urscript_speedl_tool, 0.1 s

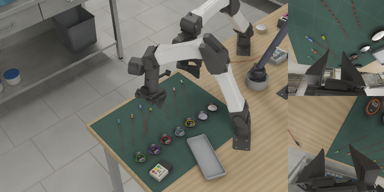R 170 1092 1274, -1 100 3, -22 2 -98, 75. L -26 1120 1102, -11 96 -26, 76 -9 -65, 40. Camera 1187, -5 69 72, 100 7 0

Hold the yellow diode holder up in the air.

speedl(in_tool([0.000, 0.000, 0.000, 0.00, 0.00, 0.00]), a=5) # right
rq_move(0) # right
speedl(in_tool([0.024, -0.088, 0.010, -0.11, -0.16, -0.67]), a=5) # left
rq_move(129) # left
